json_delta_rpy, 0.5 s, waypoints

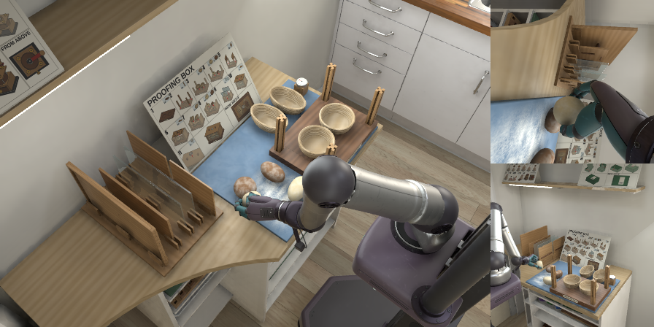R 487 157 88, 69 -42 -59, 55 83 4, 58, tips 15 10 125, 23 84 126, 6 83 125, -10 43 56, -22 42 51. Base. Camera 37 675 1283, 39 -42 -82, -74 -67 -1

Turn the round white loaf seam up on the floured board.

{"arm": {"position": {"x": -24.5, "y": -45.0, "z": -28.7}, "rotation": {"roll": -21.6, "pitch": -25.8, "yaw": -3.4}, "grip": 0.44, "thumb": {"thumb_x": -0.1, "thumb_y": 11.3, "thumb_z": -0.6}, "index": {"index_x": -0.7, "index_y": -6.0, "index_z": -0.2}, "middle": {"middle_x": -0.1, "middle_y": -5.0, "middle_z": -0.6}, "ring": {"ring_x": -0.1, "ring_y": 0.3, "ring_z": -0.2}, "little": {"little_x": 0.7, "little_y": -0.8, "little_z": 0.6}}, "base": {"forward": -0.1, "left": -0.2, "turn_left": 0.0}}
